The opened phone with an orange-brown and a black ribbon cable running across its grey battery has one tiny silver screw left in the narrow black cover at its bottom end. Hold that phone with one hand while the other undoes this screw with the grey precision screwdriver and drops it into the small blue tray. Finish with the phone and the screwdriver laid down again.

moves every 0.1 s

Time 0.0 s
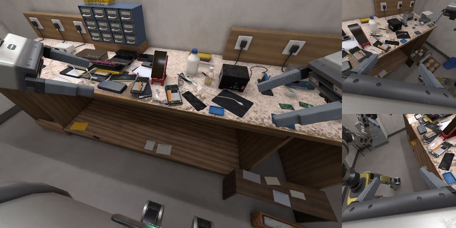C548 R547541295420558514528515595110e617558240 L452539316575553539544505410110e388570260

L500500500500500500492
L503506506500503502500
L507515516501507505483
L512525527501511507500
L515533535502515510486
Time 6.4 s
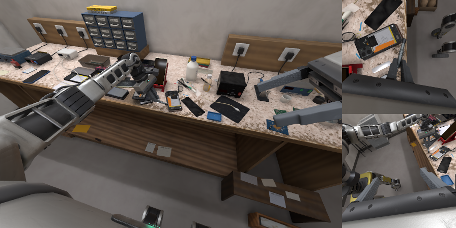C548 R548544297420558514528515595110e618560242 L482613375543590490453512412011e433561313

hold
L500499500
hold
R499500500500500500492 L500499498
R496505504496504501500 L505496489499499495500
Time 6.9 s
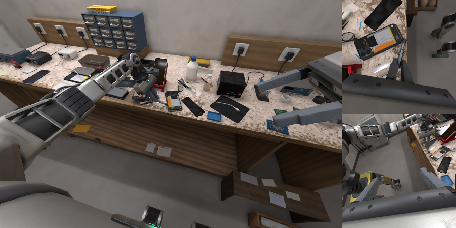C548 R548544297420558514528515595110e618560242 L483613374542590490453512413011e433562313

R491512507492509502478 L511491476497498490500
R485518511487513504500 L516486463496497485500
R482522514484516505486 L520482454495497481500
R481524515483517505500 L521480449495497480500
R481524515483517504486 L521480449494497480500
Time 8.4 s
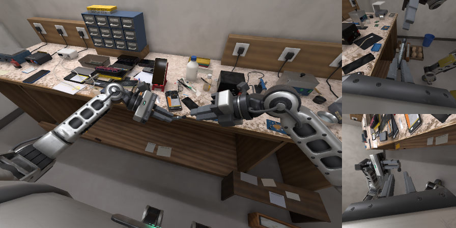C548 R519581320427560533564577503025e601577251 L502595328588544486474521406011e409583281

R478520511498503501500
R480517509499501500500
R483514508
R486511507
R490509505
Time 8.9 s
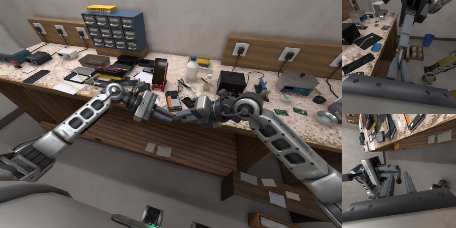C548 R508590326428560533564577499025e592581255 L502595328588545486474521406011e409583281

R493506503
R496503501
R499501501500500500475
R500500500
hold
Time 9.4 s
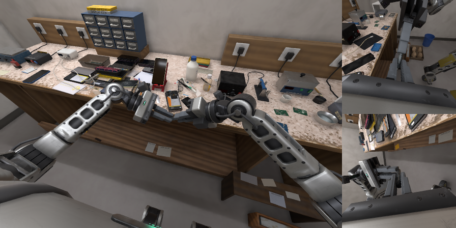C548 R506592326427560533564577499012e591581256 L502595328588544486474521406011e409583281

hold
hold
hold
L500500500500500500525
hold
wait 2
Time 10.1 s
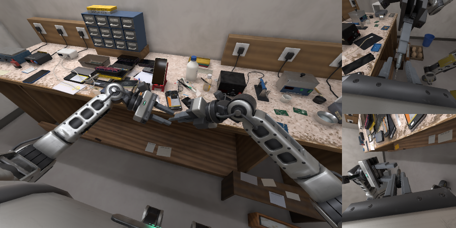C548 R506592326428560533564577499012e591581256 L502595328588544486474521406036e409583281

L497499500500500500514
L491495501
R502499503499503500500 L485493502
R507498507495510500500 L483493503
R512497512491516500500 L483493503500500500522
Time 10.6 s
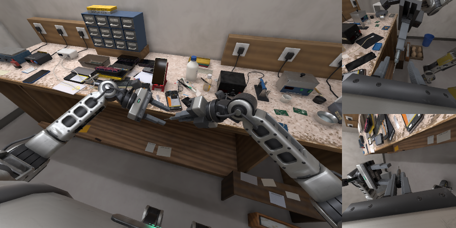C548 R508591328430562536564577492012e591581256 L496592329589544486474521406050e406581280

R517497516488522499500 L483494504
R520496519486525499500 L484495504500500500526
R521496519486526500500 L483495504
R521496518486527499500 L486496502
R520496518486527499500 L493498501
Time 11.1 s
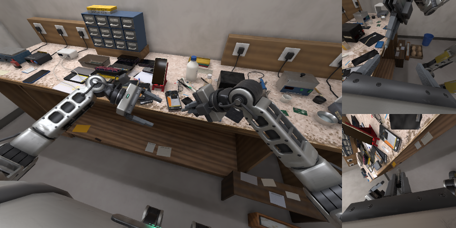C548 R518589337450573547550569447012e588579261 L487589331588544486474521406098e401578279

R521496518486527499500
R521497517485526500500
R521496516486526500500
R521496516486527499500
R520496515486527499500
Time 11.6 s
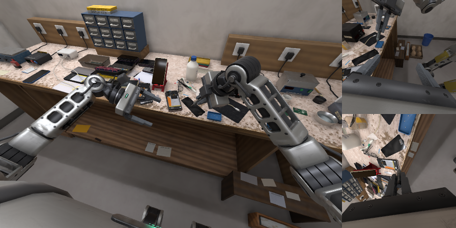C548 R530587347474586544515549414012e582573271 L487589331588544486474521406098e401577279

R520496515485526499500e490478520
R520496515485526499500e496471521
R520495515486526499500e495469521
R520495514486526499500e490472519
R519495514486526500500
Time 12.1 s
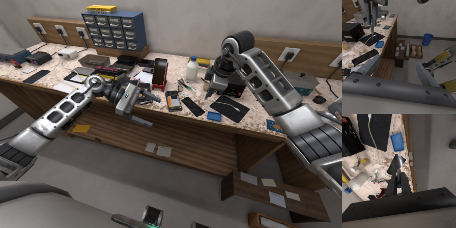C548 R541585355494596526469523408012e577559282 L487589331588544486474521406098e401578279

R518495513488525500500
R514496510490520499500
R510497507493514499500
hold
R501500501499501500500
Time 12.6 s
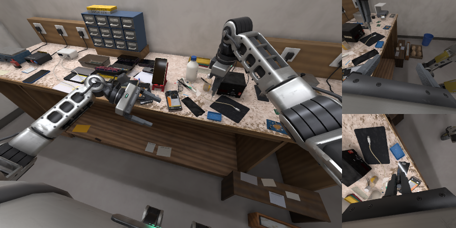C548 R547583359501599511442509419012e569549288 L487589331588544486474521406098e401577279

hold
R500500500
hold
L502498502500499498500
L505495505501498496500
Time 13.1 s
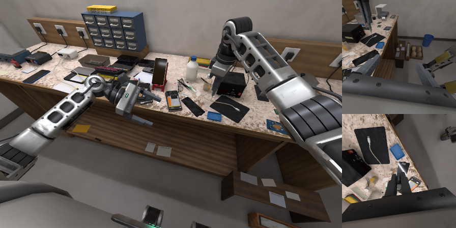C548 R547583359500599511442509419012e569548288 L488588332589543487476521405098e401578279

L508492509501496493500e502501501
L511489515501493490500e501499501
L512486520501491488500e501500501
L512483524502488486500e502501501
L511481529502485484500e502501501
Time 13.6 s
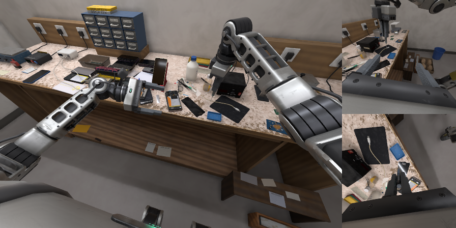C548 R547583359500599510442509419012e569549288 L494581342597523503497527404098e402578279

L507481534501482483500e502501501
L502483540499480484500e503502502
L497486544498477485500e504502502
L491490547497474486500e503502502
L484497548496473488500e503502502
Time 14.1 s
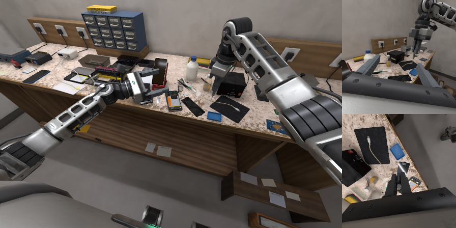C548 R547583359500599511442509419012e569549288 L492574365590496544544519412098e404579280

L477506549494471491500e504502502
L472515546491471493500e504502502
L468523541489471496500e504501502
L465529536488472499500e503501502
L464534529487473501500e503501502
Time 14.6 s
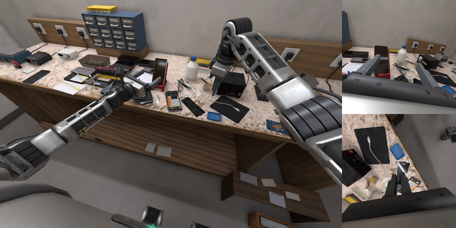C548 R547583359500599511442509419012e569549288 L476585388555502584584501445098e406580282

L465539521486475503500e503502502
L466539514486478503500e503501502
L469538507486481504500e502501502
L473534503487484505500e502500502
L478530499488487505500e502500502
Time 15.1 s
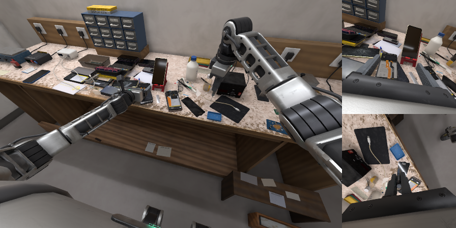C548 R547583359500599511442509419012e569548288 L459605393521528594598498479098e407581282

L482524498490490504500e502500501
L487518497493493503500
L493511498495495502500
L497505499
hold
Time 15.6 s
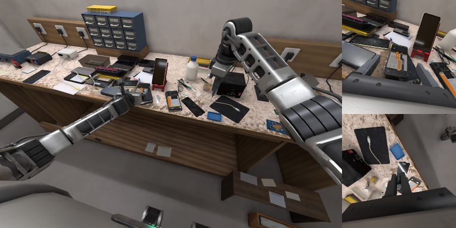C548 R547583359500599511442509419012e569549288 L454612392510538592599500489098e408581283

hold
L501506503500500499497
L501513507500501499496
L501515508
L501514506501500500500
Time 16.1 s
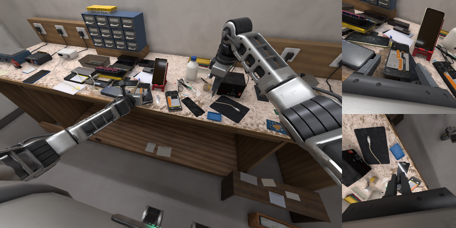C548 R547583359500599511442509419012e569549288 L455617395511538592599499488094e411582284

L501512503
L500510501
L500505500
L500502500500500500497
L500500500500500500497
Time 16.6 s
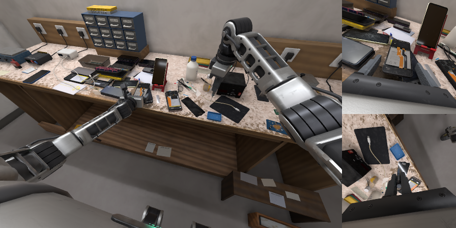C548 R547583359500599511442509419012e569549288 L455621395511537592599499489091e414584283

L500500500500500500460
L500500500500500500460
L500500500500500500490
L500500500500500500490
L500500500500500500490
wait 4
L500493499
L500486498
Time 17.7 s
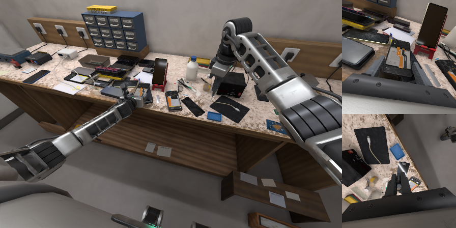C548 R547583359500599510442509419012e569549288 L455620395511537592599499489074e413584284

L499481496
L499482493
L500489494
L500496498
L500499500
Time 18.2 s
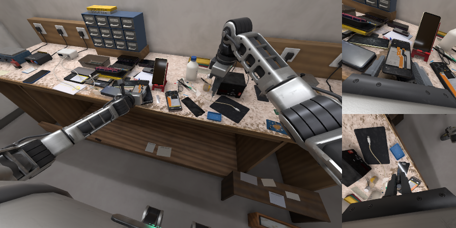C548 R547583359500599510442509419012e569549288 L455613393511537592599499488074e409581283

hold
hold
hold
L499499490
L498499479
L499499469
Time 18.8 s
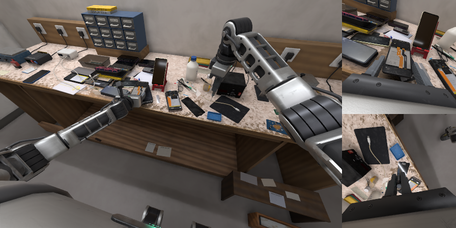C548 R547583359500599510442509419012e569549288 L454613387511537592599499489074e406581280

L504500464500501500500
L522500468501503500500
L540499477501504500500e514515493
L553500484501505500500e526519500
L557500489501506500500e530518505
